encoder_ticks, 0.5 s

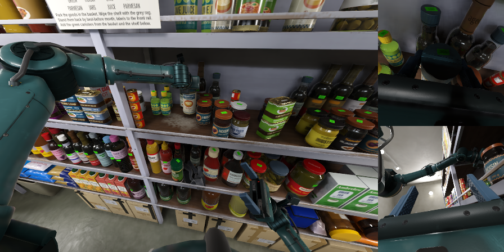R joints -1 25 -23 94 -12 75 -120, 364 -115 1083, 13 65 75, 98 -18 -1, 100. L joints 115 22 -117 79 51 -48 -98, 719 119 1246, 90 -1 -43, 0 -100 1, 70. Torso joints 494. Base. Head 10 35. Camera 117 16 1439, 81 14 -57, 17 -98 0
2033,2338,1788,3112,1909,2899,686,100,3354,2302,718,2944,2627,1506,932,70,494,0,0,2048,2162,2447

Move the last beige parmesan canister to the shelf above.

2032,2338,1788,3113,1909,2899,685,100,3390,2296,717,2930,2681,1505,894,60,494,0,0,2048,2162,2447
